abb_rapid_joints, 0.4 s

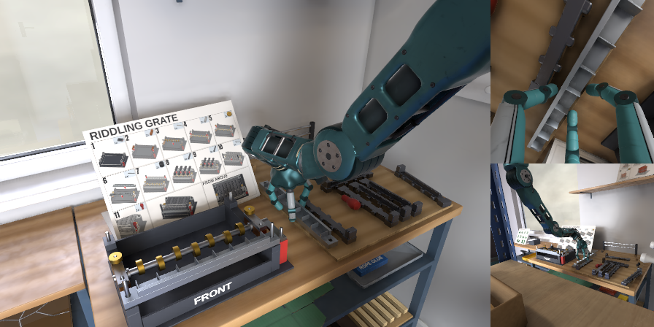R joints -23 27 53 -48 -87 -79, 513 71 27, 4 -13 -99, -29 95 -14, 52, tips 0 -35 152, 29 17 152, -29 17 153. Torso joints 780. Base. Camera -205 324 562, 87 -15 -46, -18 -98 -1
MoveAbsJ [-22.8,26.9,52.9,-47.9,-87.2,-78.8], vmax, fine, tool0;
g_MoveTo 52.0;
Set_thumb [0.0,-34.9,152.1];
Set_index [29.4,17.0,152.5];
Set_middle [-29.4,17.0,152.6];
Set_torso [780.4];
Set_base [0.0,0.0,0.0];

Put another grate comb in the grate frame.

MoveAbsJ [-22.8,27.3,52.1,-47.9,-86.9,-78.6], vmax, fine, tool0;
g_MoveTo 41.3;
Set_thumb [0.0,-28.9,152.8];
Set_index [25.4,14.0,152.5];
Set_middle [-24.4,14.0,152.6];
